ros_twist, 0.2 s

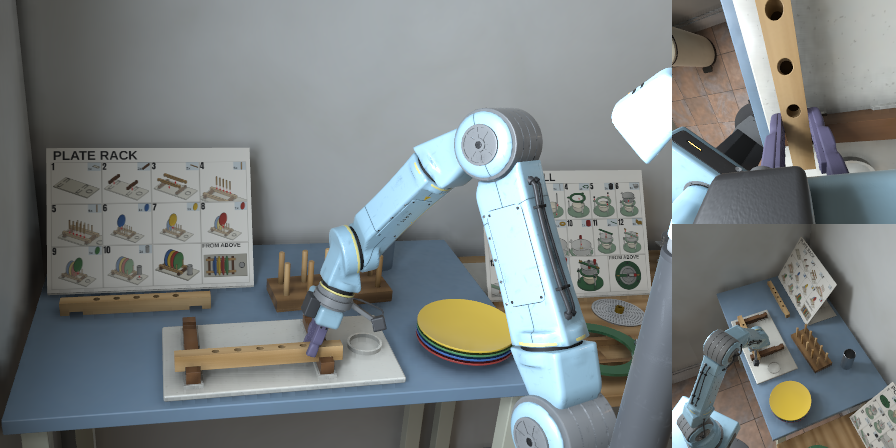R 506 -10 911, 15 32 -94, 75 -65 -10, 23. Camera -153 886 1638, 52 -75 -40, -80 -59 6

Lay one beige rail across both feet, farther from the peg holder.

twist: {linear: {x: 0.007, y: -0.007, z: -0.006}, angular: {x: -0.03, y: 0.01, z: -0.04}}
gripper: {position: 0.000}
